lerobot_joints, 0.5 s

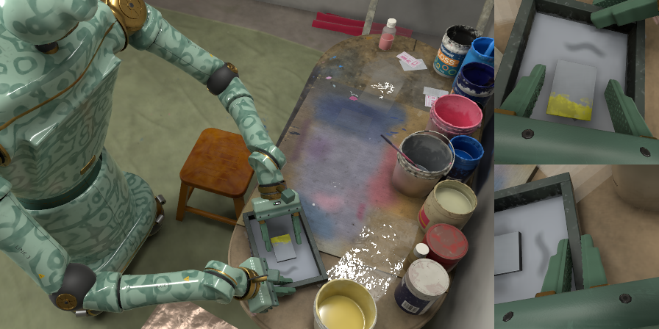R joints 59 11 -39 70 -154 50 -25, 738 -40 19, 57 51 -65, 63 -77 -5, 12. L joints 65 26 -57 85 -145 52 -22, 686 55 32, 46 -53 -71, -78 -62 -4, 66. Torso joints 57. Camera 831 -437 1012, -27 55 -79, 90 43 -1
{"right_j1.pos": 59.2, "right_j2.pos": 10.9, "right_j3.pos": -39.0, "right_j4.pos": 70.1, "right_j5.pos": -153.7, "right_j6.pos": 49.6, "right_j7.pos": -25.0, "right_grip.pos": 11, "left_j1.pos": 65.1, "left_j2.pos": 25.8, "left_j3.pos": -57.0, "left_j4.pos": 84.5, "left_j5.pos": -144.6, "left_j6.pos": 52.0, "left_j7.pos": -22.4, "left_grip.pos": 60, "t1.pos": 56.6}

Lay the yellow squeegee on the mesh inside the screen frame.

{"right_j1.pos": 59.2, "right_j2.pos": 10.9, "right_j3.pos": -39.0, "right_j4.pos": 70.1, "right_j5.pos": -153.6, "right_j6.pos": 49.5, "right_j7.pos": -25.1, "right_grip.pos": 0, "left_j1.pos": 65.0, "left_j2.pos": 39.2, "left_j3.pos": -54.2, "left_j4.pos": 105.2, "left_j5.pos": -145.1, "left_j6.pos": 61.4, "left_j7.pos": -17.2, "left_grip.pos": 60, "t1.pos": 56.7}
